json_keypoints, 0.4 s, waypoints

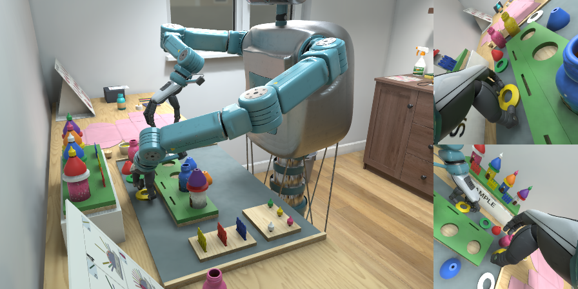R 488 -38 168, 1 1 -100, 100 -1 1, 62, tips 15 8 125, 21 85 125, 4 85 125. L 603 130 13, 0 0 -100, -26 97 0, 31, tips 15 -15 111, 15 -78 111, 6 -44 69. Base. Camera 753 1012 520, -37 -85 -37, -92 40 -1
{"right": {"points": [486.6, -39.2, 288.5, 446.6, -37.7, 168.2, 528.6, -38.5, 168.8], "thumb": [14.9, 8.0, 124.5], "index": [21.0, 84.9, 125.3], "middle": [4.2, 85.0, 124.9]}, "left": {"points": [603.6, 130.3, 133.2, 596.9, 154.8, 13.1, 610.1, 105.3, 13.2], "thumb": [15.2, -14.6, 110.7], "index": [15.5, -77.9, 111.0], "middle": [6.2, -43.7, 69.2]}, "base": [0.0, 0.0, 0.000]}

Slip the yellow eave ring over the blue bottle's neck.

{"right": {"points": [486.6, -39.3, 288.8, 446.6, -37.7, 168.5, 528.7, -38.5, 169.2], "thumb": [14.8, 8.1, 124.5], "index": [21.0, 85.3, 125.2]}, "left": {"points": [597.8, 132.7, 174.4, 592.8, 149.8, 54.3, 602.1, 114.8, 54.4], "thumb": [15.2, -18.9, 109.7], "index": [15.5, -74.9, 110.0], "middle": [6.2, -43.7, 65.7]}}
